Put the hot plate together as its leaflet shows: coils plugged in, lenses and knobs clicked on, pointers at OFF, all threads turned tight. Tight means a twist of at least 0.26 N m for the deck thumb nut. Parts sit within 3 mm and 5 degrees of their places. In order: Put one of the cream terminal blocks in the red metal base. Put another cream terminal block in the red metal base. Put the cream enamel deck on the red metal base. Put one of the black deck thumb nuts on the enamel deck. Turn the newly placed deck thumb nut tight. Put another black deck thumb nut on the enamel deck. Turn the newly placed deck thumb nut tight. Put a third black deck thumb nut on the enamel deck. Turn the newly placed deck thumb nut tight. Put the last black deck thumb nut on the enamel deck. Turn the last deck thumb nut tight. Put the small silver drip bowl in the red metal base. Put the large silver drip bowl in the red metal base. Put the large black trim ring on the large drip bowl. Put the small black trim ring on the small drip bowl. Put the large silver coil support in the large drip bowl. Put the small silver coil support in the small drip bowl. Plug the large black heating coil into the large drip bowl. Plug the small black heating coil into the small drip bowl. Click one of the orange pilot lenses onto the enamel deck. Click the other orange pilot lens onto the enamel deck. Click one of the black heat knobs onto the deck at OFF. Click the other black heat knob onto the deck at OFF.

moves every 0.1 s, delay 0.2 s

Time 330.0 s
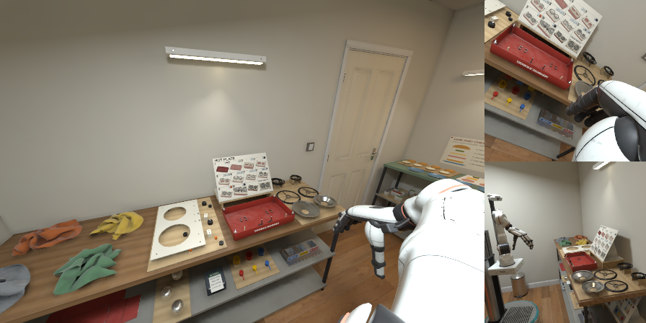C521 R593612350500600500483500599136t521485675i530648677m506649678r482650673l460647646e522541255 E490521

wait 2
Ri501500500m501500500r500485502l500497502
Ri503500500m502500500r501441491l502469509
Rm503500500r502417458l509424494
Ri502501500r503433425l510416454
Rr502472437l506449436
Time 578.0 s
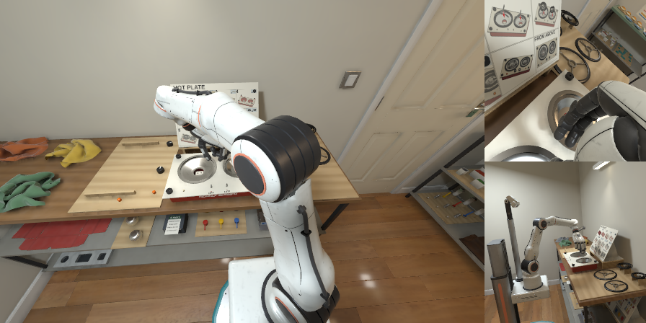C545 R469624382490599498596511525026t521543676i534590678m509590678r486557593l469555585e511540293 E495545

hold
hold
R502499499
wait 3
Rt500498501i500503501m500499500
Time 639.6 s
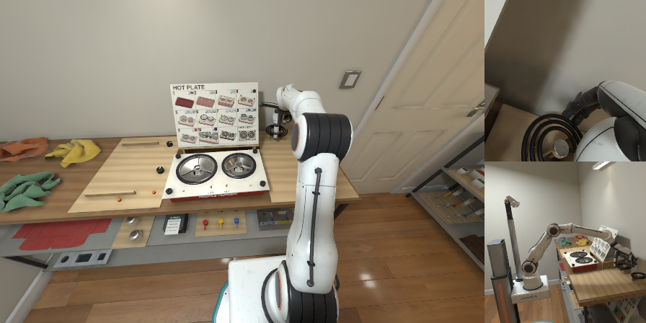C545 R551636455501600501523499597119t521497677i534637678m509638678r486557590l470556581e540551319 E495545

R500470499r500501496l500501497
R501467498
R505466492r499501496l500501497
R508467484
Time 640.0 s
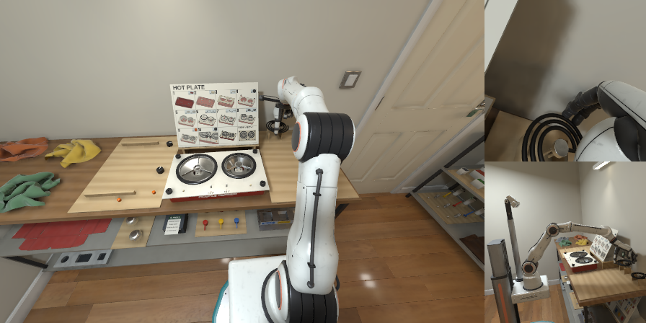C545 R551627455501600501523499597119t521497677i534637678m509638678r486558584l470558576e540550318 E495545

R506472469r499501497l500501497
R501480455
R495486449r500502498
R491493448
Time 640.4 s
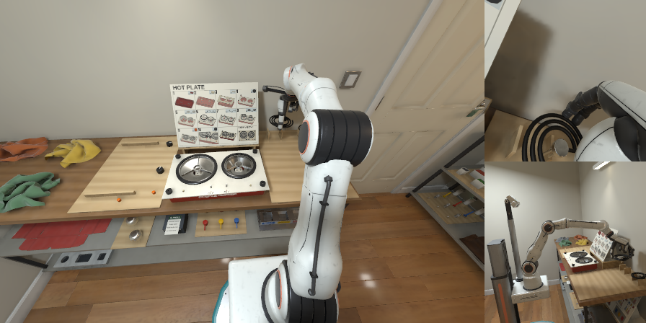C545 R553614442501600502523498597119t521497677i534637678m509638678r486559580l469559573e540541304 E495545

R486497449
R482499449
R476499453
R469500456
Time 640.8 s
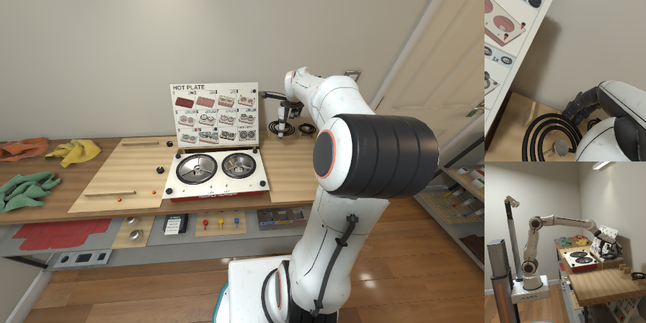C545 R547612420501600503523497597119t521497677i534637678m509638678r486560580l469559572e537533283 E495545

R463499461
R458499466
R455500471498500501500
R452500475
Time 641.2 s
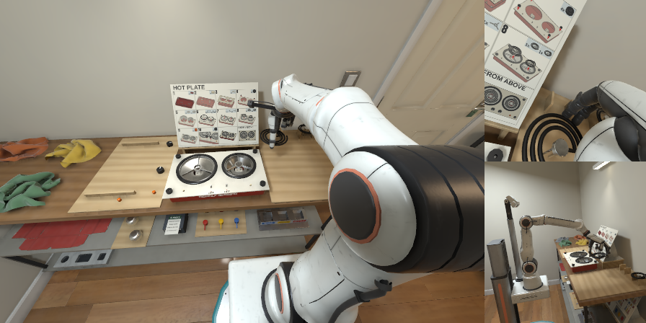C545 R532612403501600503523497597119t521497677i534637678m509638678r486560580l469559572e536531266 E495545

R452500479
R449500481
R449499483
R449499485
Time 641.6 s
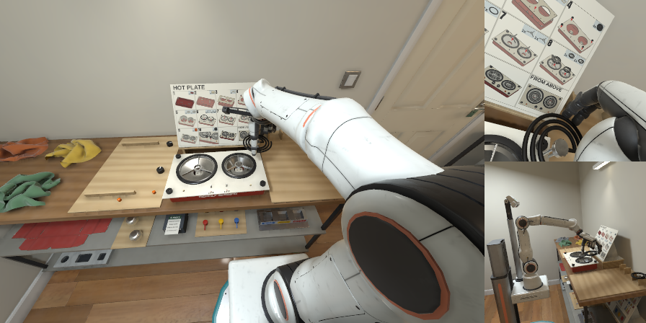C545 R513612394501600502523498597119t521497677i534637678m509638678r486560580l469559572e536531261 E495545

R448500486499500501500
R447500486
R449500486
R449500486
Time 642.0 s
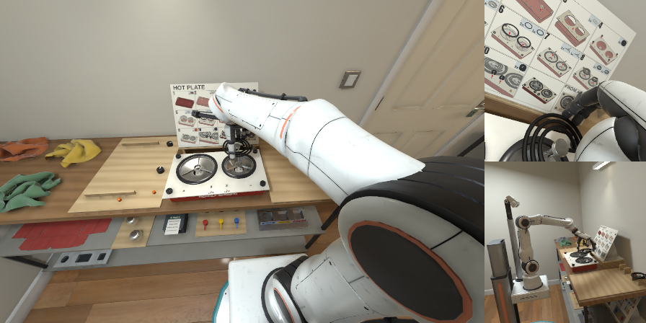C545 R488612387501600502524498597119t521497677i534637678m509638678r486560580l469559572e536531264 E495545

R448501485499500501500
R449502486
R450504486
R452506487
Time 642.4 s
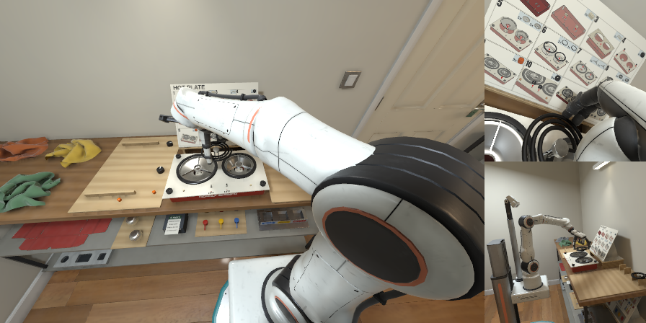C545 R466613381501600502524498597119t521497677i534637678m509638678r486560580l469559572e530531270 E495545

R463509490
R476510493
R490506496
Rt502514501i498491501r500501499
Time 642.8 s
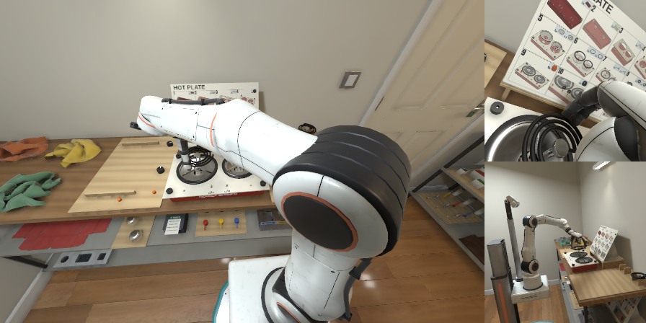C545 R449617376502600501524498597119t521497677i534637678m509638678r486560580l469559572e522533276 E495545

hold
hold
hold
hold
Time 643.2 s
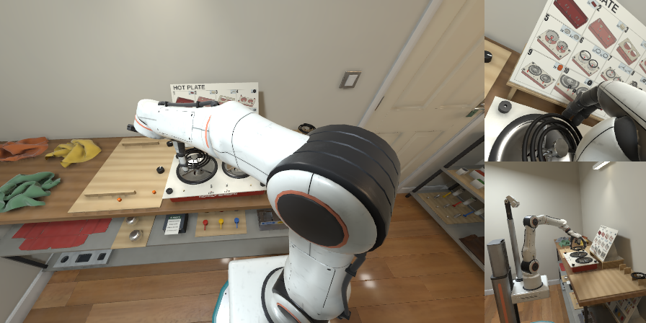C545 R448617376501600501524499597119t523497677i533637678m509637678r486561579l469559572e522533276 E495545

Rt500515502i499492501m501494500
R502498500
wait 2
R501499500
hold
R501503500
R501511499500501498500
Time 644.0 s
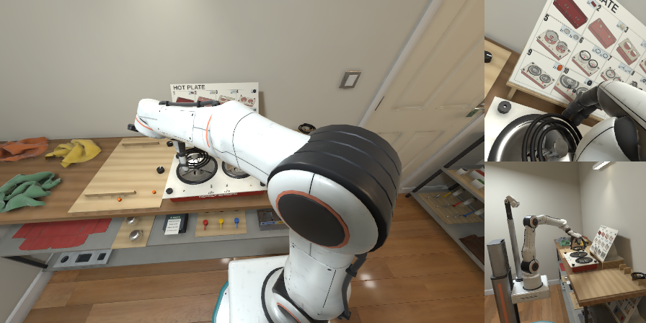C545 R448617376501600501524499597119t522497677i533637678m509637678r486561579l469559572e522533276 E495545

R501518499499501497500t499515501
R500521499499501497500
R501519500500501498500
R501515499
